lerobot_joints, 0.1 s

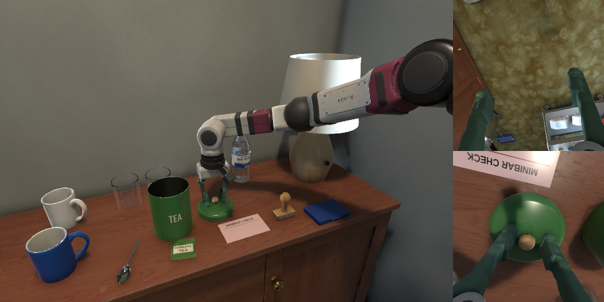R joints 10 62 50 -118 80 -120, 348 -560 42, 0 0 -100, 100 -5 0, 32. L joints 53 7 64 12 -114 13, 562 212 143, 0 0 -100, 0 100 0, 100. Torso joints 793. Camera 542 59 506, -32 -84 -43, -93 37 -2
{"right_j1.pos": 10.2, "right_j2.pos": 62.0, "right_j3.pos": 49.7, "right_j4.pos": -117.7, "right_j5.pos": 80.2, "right_j6.pos": -119.7, "right_grip.pos": 32, "left_j1.pos": 53.1, "left_j2.pos": 6.7, "left_j3.pos": 63.6, "left_j4.pos": 11.7, "left_j5.pos": -114.2, "left_j6.pos": 13.4, "left_grip.pos": 100, "t1.pos": 792.6}

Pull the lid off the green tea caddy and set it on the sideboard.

{"right_j1.pos": 10.2, "right_j2.pos": 61.9, "right_j3.pos": 49.3, "right_j4.pos": -117.8, "right_j5.pos": 80.1, "right_j6.pos": -119.9, "right_grip.pos": 32, "left_j1.pos": 53.2, "left_j2.pos": 6.6, "left_j3.pos": 63.5, "left_j4.pos": 11.7, "left_j5.pos": -114.2, "left_j6.pos": 13.4, "left_grip.pos": 100, "t1.pos": 792.5}
